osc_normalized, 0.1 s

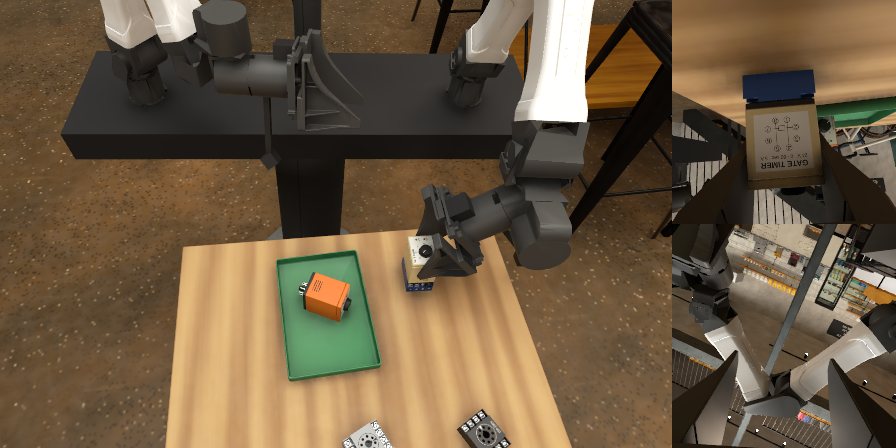R 254 70 192, 12 99 3, -95 13 -27, 75. L 422 172 52, 4 -79 -61, 100 5 0, 49. Camera 787 14 658, -58 4 -81, 3 100 3

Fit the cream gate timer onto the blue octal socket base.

[0.000, 0.000, 0.000, 0.000, 0.000, 0.000, -1.00, -0.001, -0.002, 0.000, 0.000, 0.000, 0.000, -1.00]
